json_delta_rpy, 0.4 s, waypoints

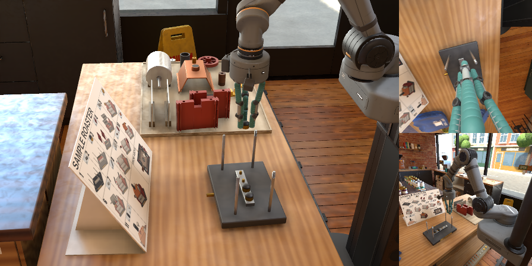R 482 127 187, -2 -1 -100, -85 -52 2, 21. Base. Camera 740 1237 877, -10 -83 -54, -99 11 2

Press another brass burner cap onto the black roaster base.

{"arm": {"position": {"x": 10.7, "y": 69.8, "z": -57.8}, "rotation": {"roll": 0.7, "pitch": -0.9, "yaw": -1.7}, "grip": 0.09}}
